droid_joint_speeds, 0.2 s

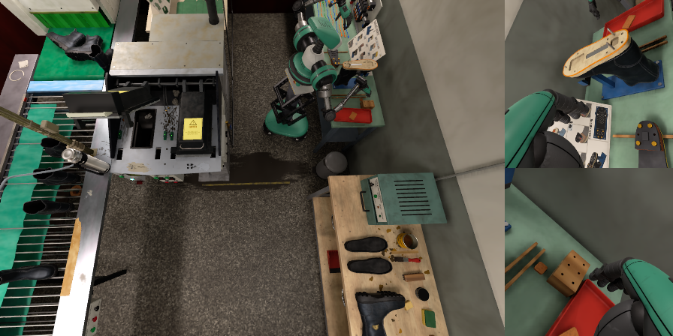R joints 12 40 13 138 36 -106 28, 412 -318 984, 0 -1 -100, 99 -17 0, 96, tips 15 -12 123, 21 106 124, 4 106 126, -12 107 122, -28 104 102. L joints 97 84 -56 116 120 -83 -37, 395 273 1168, 20 5 -98, -31 95 -2, 96, tips 15 12 123, 21 -105 125, 4 -106 125, -12 -107 121, -28 -104 102. Torso joints 249. Base. Camera -813 -1087 2448, 9 26 -96, 96 -28 1

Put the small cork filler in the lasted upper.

[-0.18, -0.04, 0.21, 0.14, 0.00, -0.04, 0.01, 0.00, 0.000, 0.000, 0.000, 0.000, 0.000, 0.000, 0.000, 0.000, 0.000, 0.000, 0.000, 0.000, 0.000, 0.000, 0.000, 0.00, 0.03, 0.01, 0.01, 0.02, 0.00, -0.01, 0.00, 0.000, 0.000, 0.000, 0.000, 0.000, 0.000, 0.000, 0.000, 0.000, 0.000, 0.000, 0.000, 0.000, 0.000, 0.000, 0.000, 0.006, -0.011, 0.10]
